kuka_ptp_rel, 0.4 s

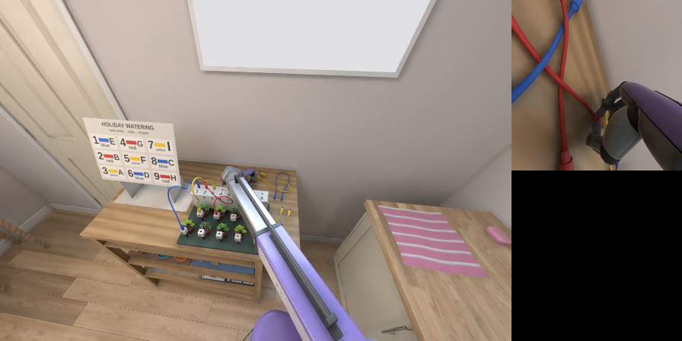R joints -44 81 278 -51 -70 37, 724 437 912, 12 -56 -82, 99 16 4, 0, tips 17 37 103, 19 59 104, 7 33 81, -8 30 73, -17 30 64. Torso joints 700. Base. Head 18 43. Camera 35 200 1686, 70 23 -68, 31 -95 0

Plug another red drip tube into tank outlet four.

PTP_REL {A1 1.47, A2 3.46, A3 -21.3, A4 1.12, A5 -1.06, A6 -3.82}
SET_thumb({thumb_x -1.9, thumb_y -10.6, thumb_z 8.2})
SET_index({index_x -2.8, index_y 9.6, index_z 8.2})
SET_middle({middle_x 0.1, middle_y -0.7, middle_z -4.8})
SET_ring({ring_x 0.2, ring_y -1.3, ring_z -4.1})
SET_little({little_x 0.0, little_y 0.0, little_z -4.0})
